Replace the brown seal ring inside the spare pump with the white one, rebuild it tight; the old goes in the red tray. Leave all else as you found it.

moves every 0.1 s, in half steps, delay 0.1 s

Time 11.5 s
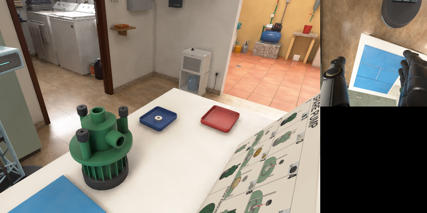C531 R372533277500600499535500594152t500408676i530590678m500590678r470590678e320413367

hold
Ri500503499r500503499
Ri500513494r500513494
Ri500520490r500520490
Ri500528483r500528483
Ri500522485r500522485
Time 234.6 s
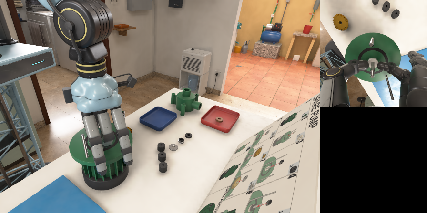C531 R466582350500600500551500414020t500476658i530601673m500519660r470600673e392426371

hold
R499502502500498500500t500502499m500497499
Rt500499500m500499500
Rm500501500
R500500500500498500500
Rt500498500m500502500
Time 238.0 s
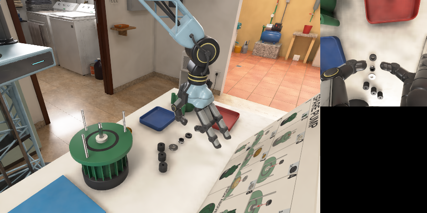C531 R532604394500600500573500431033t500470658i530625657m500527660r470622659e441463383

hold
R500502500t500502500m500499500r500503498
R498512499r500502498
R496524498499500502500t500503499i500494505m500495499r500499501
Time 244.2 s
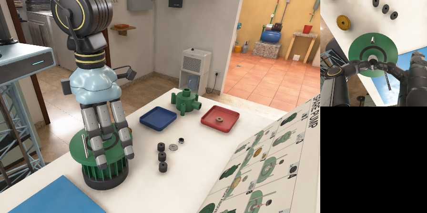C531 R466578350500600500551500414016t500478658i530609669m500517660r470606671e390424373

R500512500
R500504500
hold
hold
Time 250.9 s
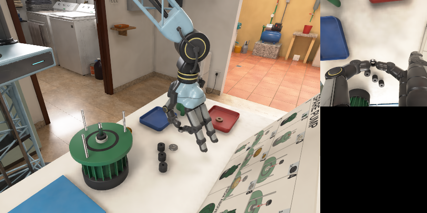C531 R522596384500600500572500431013t500480658i530607671m500516660r470606671e432454379

R444410465501508503500
R438418462501508503500
R432426457502510501500
R424434454502510501500
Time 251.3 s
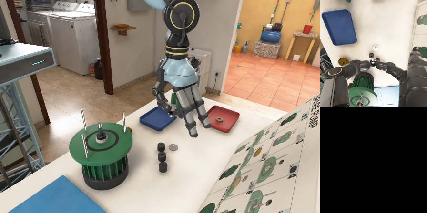C531 R511578378500600500568499427013t500480658i530607671m500516660r470606671e418440378

R419442451501510503500
R417450450499512502500
R414454449499512502500e425456500
R411460445501512503500
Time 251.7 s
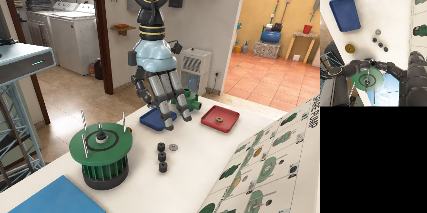C531 R495565368501600500563499422013t500480658i530607671m500516660r470606671e401428378

R412470443501512503500
R413482446501512503500
R417494450501512503500
R433508460499510502500
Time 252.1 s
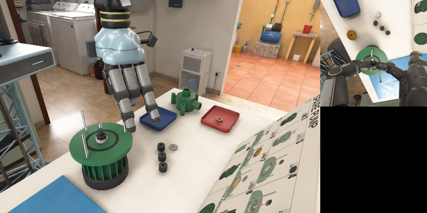C531 R476559357500600500556500417013t500480658i530607671m500516660r470606671e387420379

R452520471499506502500
R475522486
R492516494
R499508497
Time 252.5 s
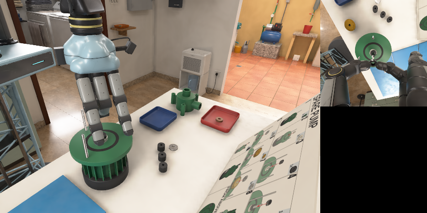C531 R466562350500600500551500414013t500480658i530607671m500516660r470606671e382418379

hold
hold
R499508502
R498518504
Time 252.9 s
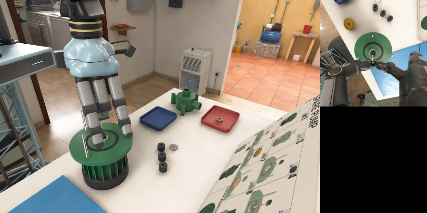C531 R466563350500600500552500414013t500480658i530607671m500516660r470606671e382419378

R497524501
R500522500
R500518500
R499518502
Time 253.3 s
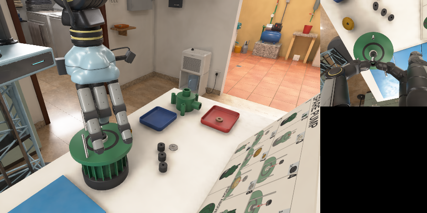C531 R465567350500600500552500414013t500480658i530607671m500516660r470606671e384420377

R500524500
R500530500
R500534500
R500534500
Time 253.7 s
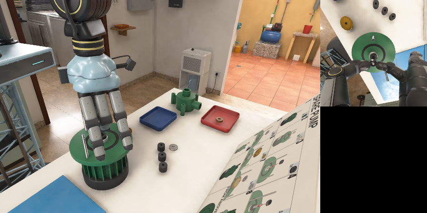C531 R465572350499600500552500414013t500480658i530607671m500516660r470606671e387422375

R500526500
R498514499
hold
R500502500
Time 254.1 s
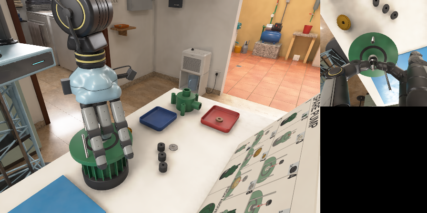C531 R465577350499600500552500414013t500480658i530607671m500516660r470606671e390424374

R500502500
hold
Rt500502499i500503498m500495498
Rt500501499i500501499m500498499
Rt500499500i500501500m500501500
hold
R500502500501498498500t500499500i500502499m500502500
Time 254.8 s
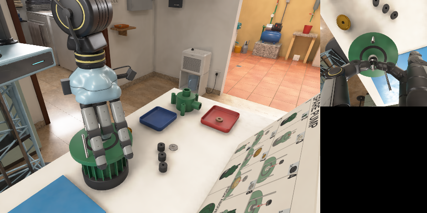C531 R465577350500600500552500414013t500480658i530605672m500516660r470606671e390424374

Rt500498500
R500498500t500496500i500499501m500504500
R499490502t500493500i500506496m500507500r500506496e492498498
R499478502500502500500t500491500i500510493m500510500r500512491e486492502
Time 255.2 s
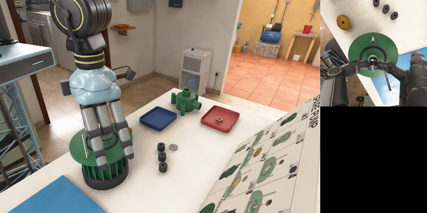C531 R466577350500600500552500415017t500478658i530607671m500518660r470606671e390424373

R498458499t500494500i500507495r500513491
R501442498i500510492r500512490
R505436503i500509492r500508493
R513442506t500499500r500504496
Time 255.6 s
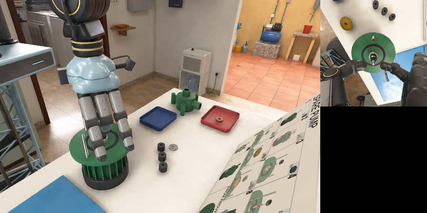C531 R465570350501600500551500414034t500471658i530614666m500527660r470620661e385421376

R535460519499496502500i500509492
R558482532501490503500i500509492r500508493
R582508542502486501500r500505496
R594526548500486500500i500505496r500505496
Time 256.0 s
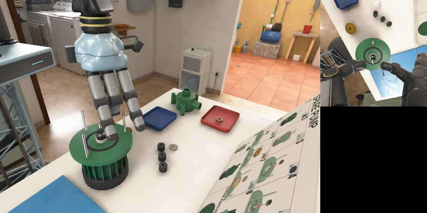C531 R472561354500600500554500416035t500470658i530621660m500528660r470620661e385419379

R601542554500484500500
R603554554500484500500i500501499e585556482
R597566552499486497500e587562483
R589574546499486497500r500502498e587564492
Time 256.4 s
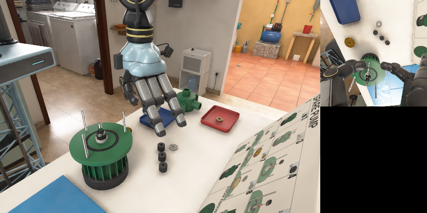C531 R492568365499600500563501423035t500469658i530625657m500528660r470623658e402429376

R581584544499486497500e588568497
R574592541501488498500
R558596532501492498500
R543594522499494497500
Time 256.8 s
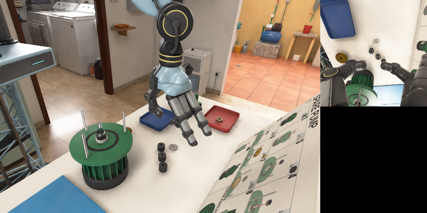C531 R510585374499600500570501429035t500469658i530625657m500528660r470623659e420444374

R525578514
R513560506
R503536499
R500520500
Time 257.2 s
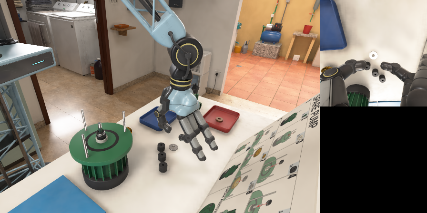C531 R516602378499600500572501431035t500469658i530625657m500528660r470623659e431455375

hold
hold
hold
R500512500501498498500
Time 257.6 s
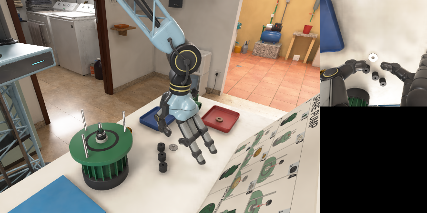C531 R516605378500600500572500431035t500469658i530625657m500528660r470623659e432456375

R498524499
R498536499
R500538500
R499532502e512522493
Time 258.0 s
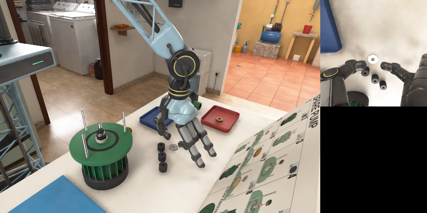C531 R516609378500600500573500431035t500469658i530625657m500528660r470623659e434458374

R500522500
R499510497
R500504500
hold
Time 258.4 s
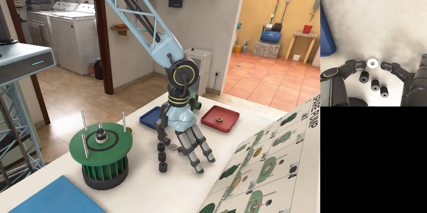C531 R516614378500600500573500431035t500469658i530625657m500528660r470623659e436462373

hold
Rt500502500m500498500r500502498
Rt500505500m500495500
Rt500505500
Rt500504500m500495500
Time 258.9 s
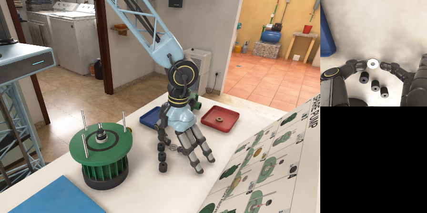C531 R516614378501600500573500431030t500472658i530625657m500525660r470622660e436462373

Rt500503500m500495500
Rt500503500m500495500
Rt500503500m500495500
Rt500499499m500499499
Rt500501498i500496503m500496497r500500499
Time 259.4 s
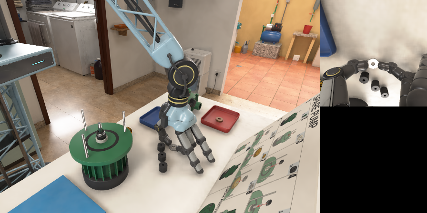C531 R516614378501600500573500431022t500475658i530625657m500521661r470622660e436462373

Ri500493506r500496503
R500498500t500503499i500493506m500495499r500494505
R500492500i500492506r500494505
R499486502i500492506m500496499r500495504
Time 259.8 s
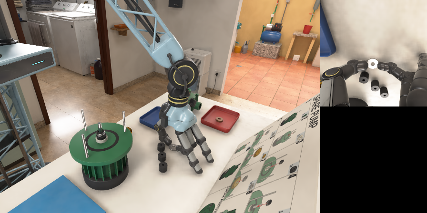C531 R516614378501600500573499431022t500474658i530619661m500519659r470618663e436462373

R500476500t500504499i500492506m500495498r500496503
R498466499i500492505r500497502
R493444497i500492505
R487426494500502500500
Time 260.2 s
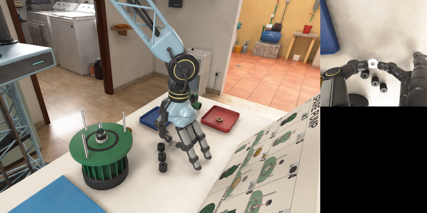C531 R516609378501600500573500431022t500475658i530610668m500519660r470612667e434459374

R475408486500504500500t500504498i500494503r500498501
R462400478499506502500r500497502
R450400470501508503500e427432495
R442406468502510501500i500498501r500496502e424434493
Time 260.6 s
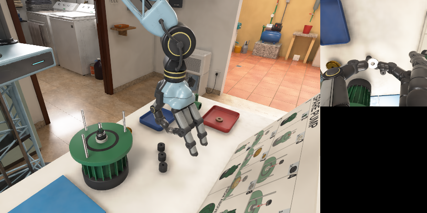C531 R511592375501600500571499430022t500475658i530602673m500519660r470609669e423446375

R434416462502510501500e422436497
R427420462501510503500e421438505
R422426459501512503500r500496502e420444507
R419432456501514503500e419448509
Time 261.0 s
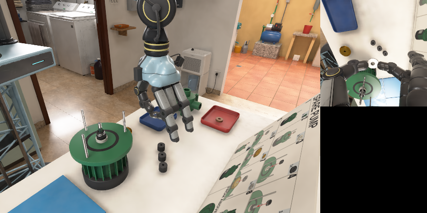C531 R498573368501600500566499425022t500475658i530600673m500519660r470605671e407432375

R413442451499514502500r500495502e420452511
R411452450499514502500
R410468451501514503500
R416484454502514501500
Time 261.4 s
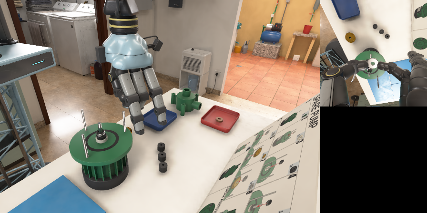C531 R480561358501600499558499419022t500475658i530600674m500519660r470600673e390422378

R434510462502510501500
R456528475501506503500
R479532488
R494522495499502502500
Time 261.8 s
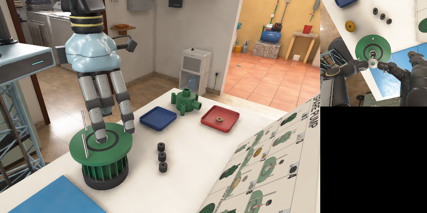C531 R466562351501600500552500415022t500475658i530600674m500519660r470600673e382418378

hold
R499502502
hold
R500500500
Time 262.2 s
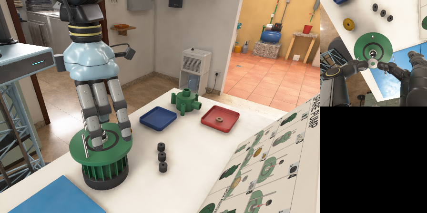C531 R465565350500600500551500414022t500475658i530600674m500519660r470600673e383419377

R500502500
R500508500
R500516500
R500520500
R500522500
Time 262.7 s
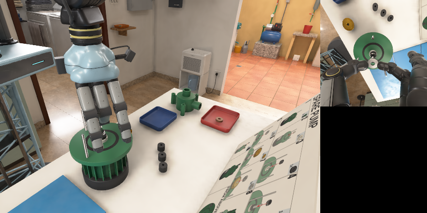C531 R466566350500600500551500414022t500475658i530600674m500519660r470600673e384420377

R500520500
R500518500
R500518500
R500520500
